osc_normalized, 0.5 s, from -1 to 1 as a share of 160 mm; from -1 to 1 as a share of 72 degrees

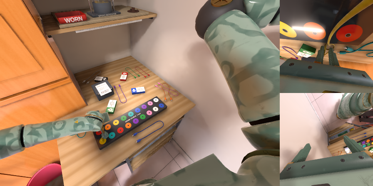R 141 -489 380, 0 0 -100, 0 100 0, 110. L 521 83 20, 57 2 -82, -3 100 0, 16. Base. Head -20 47. Camera 136 -28 590, 64 -24 -73, -34 -94 0

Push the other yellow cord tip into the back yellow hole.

[0.000, 0.000, 0.000, 0.000, 0.000, 0.000, -1.00, 0.001, -0.003, 0.137, 0.000, 0.000, 0.000, 0.70, 0.000, 0.000, 0.000, 0.000, 0.000]
